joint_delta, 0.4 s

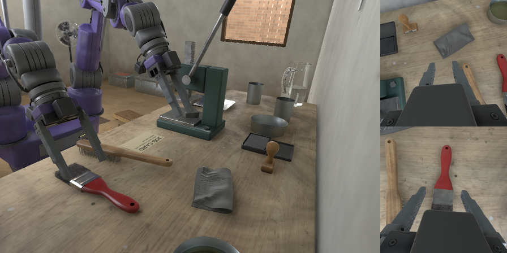R joints 15 -5 117 10 47 -13, 447 -277 51, 58 -5 -81, -9 -100 0, 72. L joints -28 16 94 -19 50 27, 570 -83 144, 57 -8 -82, -14 -99 0, 34. Torso joints 269. Camera 818 -569 325, -39 84 -38, 89 45 7

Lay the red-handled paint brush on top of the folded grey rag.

R499505509499502501500 L500499499500500500500
